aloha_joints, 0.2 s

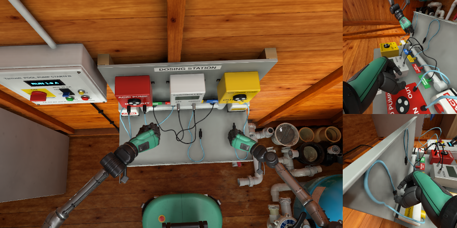R joints 28 50 -60 76 134 -16 -148, 536 -246 22, 77 -4 -64, 5 100 0, 10, tips 15 30 124, 16 64 125, 7 44 74, -10 40 66, -22 39 60. L joints 51 63 -63 114 65 -29 -57, 524 146 260, 77 0 -63, 0 100 0, 10, tips 15 -29 124, 15 -65 125, 6 -43 74, -10 -40 66, -21 -39 59. Torso joints 426. Camera 333 77 1156, 26 -2 -97, -4 -100 1
[0.884, 1.107, -1.102, 1.998, 1.139, -0.507, -1.001, 0.11, 0.015, -0.029, 0.124, 0.015, -0.065, 0.125, 0.006, -0.043, 0.074, -0.010, -0.040, 0.066, -0.021, -0.039, 0.059, 0.496, 0.880, -1.039, 1.326, 2.344, -0.283, -2.591, 0.10, 0.015, 0.030, 0.124, 0.016, 0.064, 0.125, 0.007, 0.044, 0.074, -0.010, 0.040, 0.066, -0.022, 0.039, 0.060, 0.426]

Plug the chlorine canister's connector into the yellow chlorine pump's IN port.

[0.885, 1.107, -1.102, 1.997, 1.140, -0.507, -1.002, 0.11, 0.015, -0.029, 0.124, 0.015, -0.065, 0.125, 0.006, -0.043, 0.074, -0.010, -0.040, 0.066, -0.021, -0.039, 0.059, 0.482, 0.863, -1.023, 1.307, 2.344, -0.289, -2.609, 0.10, 0.016, 0.030, 0.124, 0.015, 0.064, 0.125, 0.007, 0.044, 0.074, -0.010, 0.040, 0.066, -0.021, 0.039, 0.059, 0.426]
